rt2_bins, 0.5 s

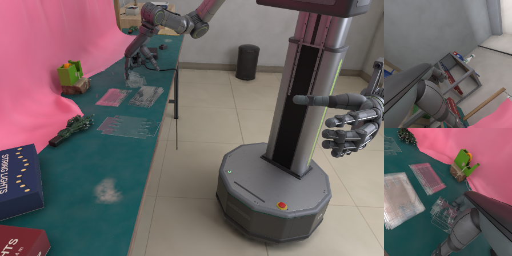R 485 -476 794, -21 11 -97, 86 -45 -24, 83, tips 18 -13 147, 18 124 147, 8 52 89, -12 48 78, -25 47 71. L 637 342 990, 76 -64 2, -64 -76 -11, 114, tips 18 13 147, 25 -124 148, 5 -124 149, -15 -125 145, -33 -123 122. Camera 1132 518 1232, -59 -61 -52, -73 68 3

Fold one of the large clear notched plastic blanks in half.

0 133 125 120 128 128 128 69 128 128 128 129 127 128 128 128 128 128 128 128 128 128 128 128 128 128 128 128 128 0 128 128 128 128 128 128 128 128 128 128 128 128 128 128 128
